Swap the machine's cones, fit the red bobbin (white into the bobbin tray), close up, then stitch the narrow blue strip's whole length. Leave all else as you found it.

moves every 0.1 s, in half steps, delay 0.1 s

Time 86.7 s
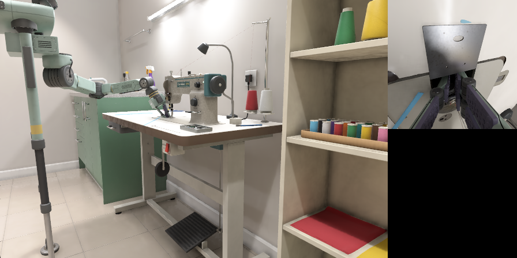C509 R461549635549587493575462554008e345506665

R494512492
R489508490
R488504492
R486500493
R484496494
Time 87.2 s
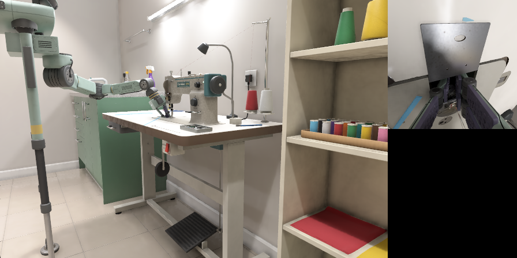C509 R461551635550587494574461554010e344507665

R487494495
R498496501
R511500506
R512508503
R505512498
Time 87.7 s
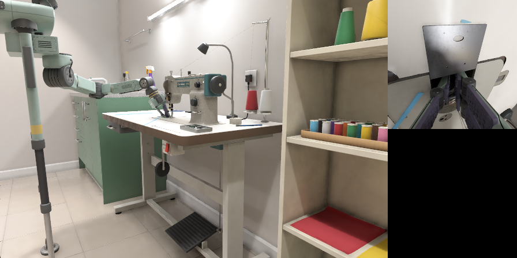C509 R461549635549587493575462554008e345506665

R494512492
R489508490
R488504492
R486500493
R484496494
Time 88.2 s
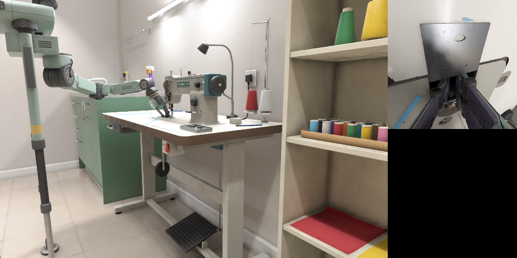C509 R461551635550587494574461554010e344507665

R485494496
R492496497
R502500499
R504502500
hold
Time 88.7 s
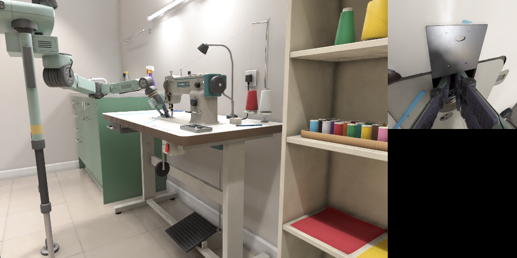C509 R460549635549587493575462554009e344506665

hold
R506500504
R511502506
R507506501
R502512495
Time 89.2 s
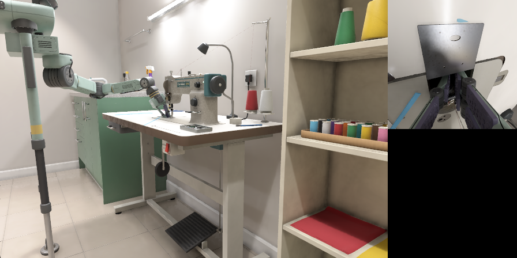C509 R461549635548587493576462554008e345506665

R494512492
R488510492
R486506493
R486500493
R484496494
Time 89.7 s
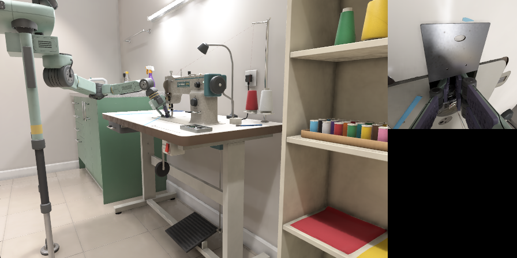C509 R461551635550586494574461554010e344507665

R487494495
R498496501
R511500506
R512508503
R505512498
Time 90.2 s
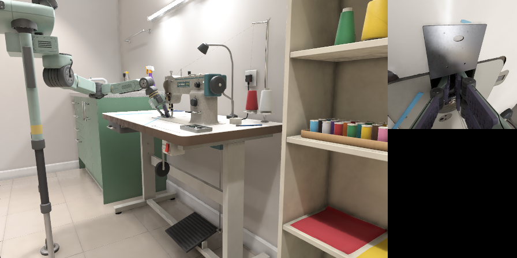C509 R461549635549587493575462554008e345506665

R494512492
R490508491
R488504492
R486500493
R484496494
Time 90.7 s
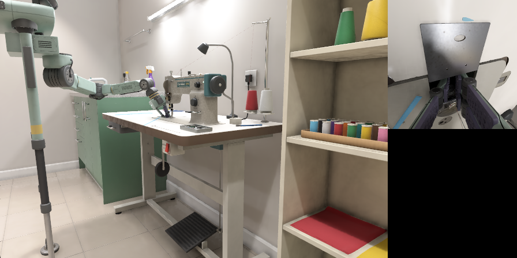C509 R461551635550587494574461554010e344507665

R487494495
R498496501
R511500506
R512508503
R505512498
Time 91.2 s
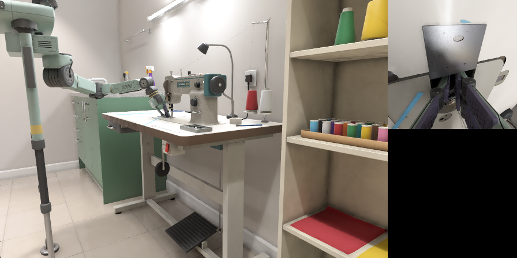C509 R461549635549587493575462554008e345506665

R494512492
R489508490
R488504492
R486500493
R484496494
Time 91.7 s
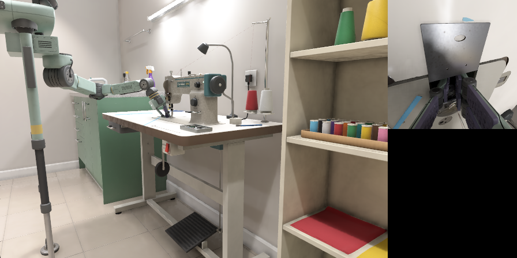C509 R461551635550587494574461554010e344507665

R485494496
R492496497
R503500501
hold
R503502501
